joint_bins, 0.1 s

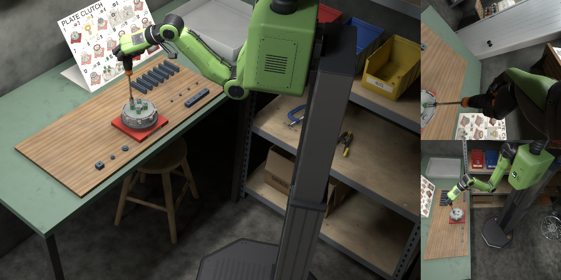R joints 12 3 123 -78 -44, 553 -200 1172, 42 -46 -79, 83 55 12, 26, tips 15 25 124, 24 66 125, 7 65 125, -10 43 56. Torso joints 928. Base. Camera -8 1325 2317, 12 -72 -69, -98 -20 4

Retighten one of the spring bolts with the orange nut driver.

126 128 129 131 125 28 128 128 128 128 128 128 128 128 128 128 128 128 128 128 128 128
